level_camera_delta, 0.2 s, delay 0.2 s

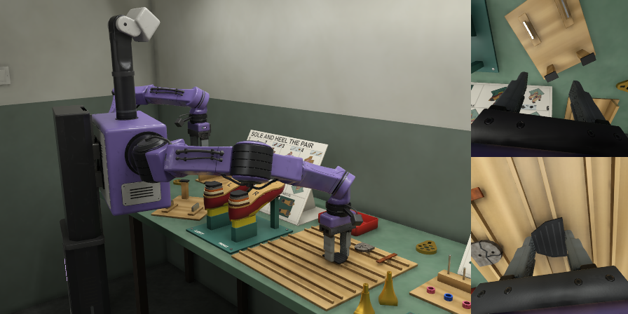R 273 590 1259, 0 100 0, -85 0 -53, 48. L -148 411 1786, 0 100 0, -52 0 86, 68. Base. Camera 621, -1 23 97, 100 3 0

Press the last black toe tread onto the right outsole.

R500492500500544500490 L500500500 B500500500
